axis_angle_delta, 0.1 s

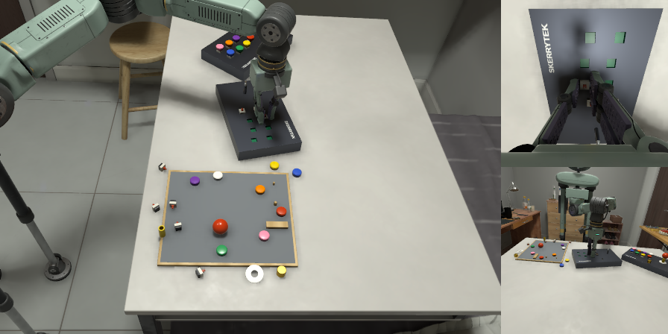R 829 84 51, 0 -1 -100, -99 -15 0, 17. Camera 649 -707 789, 13 64 -76, 99 -11 7

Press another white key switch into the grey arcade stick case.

position: 0.0 0.0 0.1; rotation: -0.36 0.84 -0.40 0.1; gripper: 2.9
